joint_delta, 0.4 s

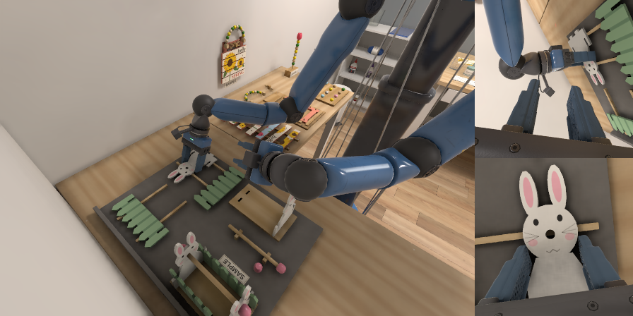R joints 39 15 90 13 -88 143, 505 -495 826, 36 0 -93, 0 -100 0, 59. L joints -31 42 63 61 -87 -14, 516 -271 1028, -31 -84 -45, 63 18 -76, 36. Torso joints 667. Base. Camera 877 -34 1438, -58 -40 -70, -61 79 5

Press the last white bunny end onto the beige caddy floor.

R501501504500494500487 B500500500
